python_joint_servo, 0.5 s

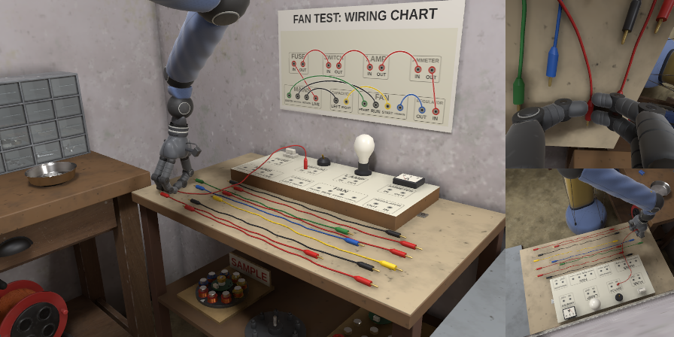R joints 78 9 -112 72 -62 6 -29, 764 73 4, -15 10 -98, -99 -7 14, 4, tips 0 -14 158, 15 12 160, -15 13 161. Torso joints 914. Base. Camera -95 -907 496, 75 58 -32, 60 -80 -4
arm.servo_j([1.367, 0.161, -1.960, 1.261, -1.082, 0.104, -0.507])
arm.gripper.move(0.004)
arm.move_thumb(0.000, -0.014, 0.158)
arm.move_index(0.015, 0.012, 0.160)
arm.move_middle(-0.015, 0.013, 0.161)
torso.move(0.914)
base.move(0.000, 0.000, 0.000)

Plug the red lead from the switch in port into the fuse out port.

arm.servo_j([1.364, 0.159, -1.961, 1.258, -1.081, 0.105, -0.508])
arm.gripper.move(0.000)
arm.move_thumb(0.000, -0.012, 0.157)
arm.move_index(0.015, 0.010, 0.158)
arm.move_middle(-0.015, 0.010, 0.159)
